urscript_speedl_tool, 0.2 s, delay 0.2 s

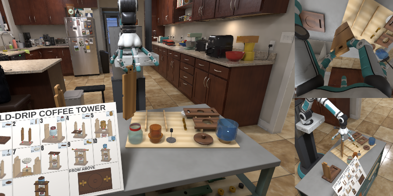R -77 156 768, 0 100 0, 83 0 -56, 158, tips 0 -118 127, 25 -9 148, 69 95 129, -69 95 129, -25 -9 148. Base. Camera 502, -1 37 93, 100 2 0

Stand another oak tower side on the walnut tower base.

speedl(in_tool([-0.088, -0.153, 0.030, 0.04, 0.02, -1.02]), a=5)
rq_move(0)
set_thumb([0.000, 0.000, 0.000])
set_index([0.000, 0.000, 0.000])
set_middle([0.000, 0.000, 0.000])
set_ring([0.000, 0.000, 0.000])
set_little([0.000, 0.000, 0.000])
set_base([0.000, 0.000, 0.00])
